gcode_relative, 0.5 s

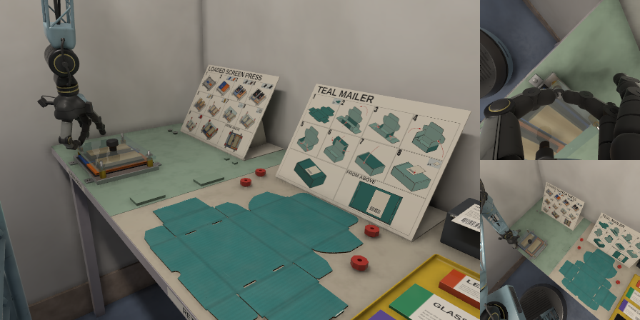R 605 -194 55, 20 -1 -98, 89 -41 18, 11, tips 0 -20 157, 30 100 173, 0 14 160, -30 100 173. Base. Camera -603 -370 435, 89 -28 -37, -29 -96 1

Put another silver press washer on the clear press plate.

G91 G1 X0.0 Y0.0 Z0.0 A0.0 B0.0 C0.0 S12.6
M100 (thumb) 0.0 -4.0 1.4
M100 (middle) 0.0 5.5 2.2
